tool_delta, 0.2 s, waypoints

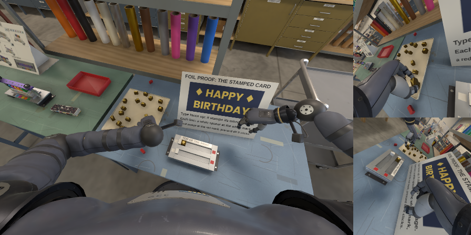R 311 543 272, -5 100 1, -93 -5 37, 21, tips 15 22 125, 15 72 126, 7 43 74, -10 40 66, -21 39 59. L -111 581 284, -2 100 4, 41 5 -91, 9, tips 15 -30 124, 15 -64 125, 6 -44 64, -10 -41 57, -22 -41 52. Base. Camera 676, 0 85 52, 100 0 0

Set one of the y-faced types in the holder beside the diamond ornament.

R500500500500500500501t500500500i500500500m500500500r500500500l500500500 L551544498500501531491t502481494i503518494m500500500r499499500l500500500
